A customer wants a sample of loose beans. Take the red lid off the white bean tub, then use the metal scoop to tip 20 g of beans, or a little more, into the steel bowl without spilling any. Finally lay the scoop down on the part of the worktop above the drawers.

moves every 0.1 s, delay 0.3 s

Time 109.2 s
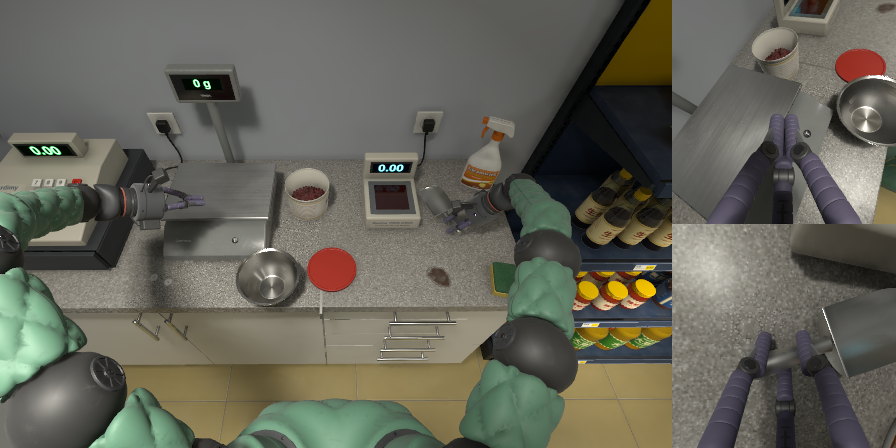C554 R590721408453587514446459574029e590630325 L414667390572553545563478425002e397582297

R485441479493510505500
R480438478490512507500
R472439478489514508500
R465442481488515509500
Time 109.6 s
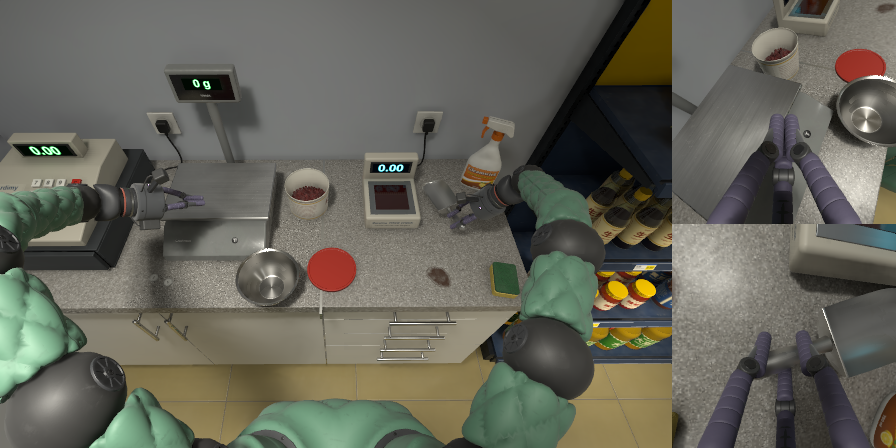C554 R588706404452586514452460578029e592614321 L414667390572553545563478425002e397582297

R455447486487516509500
R449452490487516509500
R443457494487516509500
R441459496487516509500
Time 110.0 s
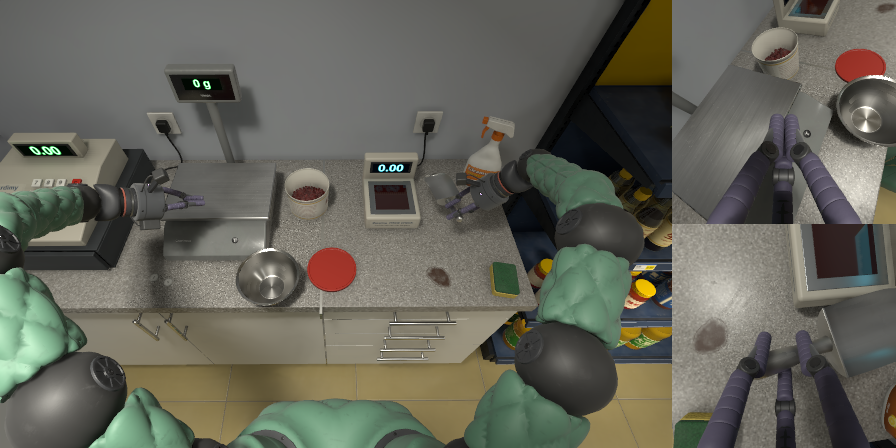C554 R578688399447584512469468590029e589598315 L414667390572553545563478425002e397582297

R441461499487516510500
R441462501487517510500
R441465504487517510500
R441467507487517510500
